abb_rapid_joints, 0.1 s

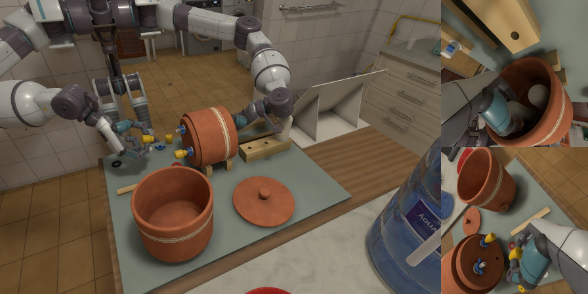R joints 88 47 -72 114 74 -53 125, 682 23 136, -9 93 -35, 61 -23 -76, 11, tips 24 36 133, 26 77 135, 9 56 79. L joints 106 53 -97 70 154 -96 111, 711 249 156, -14 -98 12, 61 1 79, 41, tips 22 -28 153, 30 -88 154, 6 -90 154. Torso joints 462. Base. Camera 1372 -52 656, -68 35 -64, 44 90 2
T_ROB_R: MoveAbsJ [88.4,47.3,-71.7,114.1,73.8,-52.9,124.9], vmax, fine, tool0;
T_ROB_R: g_MoveTo 10.6;
T_ROB_R: Set_thumb [24.2,35.6,132.9];
T_ROB_R: Set_index [26.3,77.3,135.3];
T_ROB_R: Set_middle [8.9,56.1,78.6];
T_ROB_L: MoveAbsJ [105.7,52.7,-96.6,70.4,154.1,-95.9,111.2], vmax, fine, tool0;
T_ROB_L: g_MoveTo 40.8;
T_ROB_L: Set_thumb [21.8,-27.9,153.0];
T_ROB_L: Set_index [30.3,-88.1,154.4];
T_ROB_L: Set_middle [5.7,-90.2,154.5];
Set_torso [462.1];
Set_base [0.0,0.0,0.0];

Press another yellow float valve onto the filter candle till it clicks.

T_ROB_R: MoveAbsJ [85.1,47.1,-69.8,113.8,76.0,-46.2,128.0], vmax, fine, tool0;
T_ROB_R: g_MoveTo 0.0;
T_ROB_R: Set_thumb [26.0,51.5,126.0];
T_ROB_R: Set_index [29.4,61.3,126.3];
T_ROB_R: Set_middle [8.9,56.1,78.7];
T_ROB_L: MoveAbsJ [105.8,52.8,-96.6,70.3,154.0,-96.1,111.1], vmax, fine, tool0;
T_ROB_L: g_MoveTo 25.5;
T_ROB_L: Set_thumb [23.6,-53.0,146.9];
T_ROB_L: Set_index [29.5,-69.9,149.4];
T_ROB_L: Set_middle [6.3,-80.0,151.3];
Set_base [-0.1,0.0,0.0];
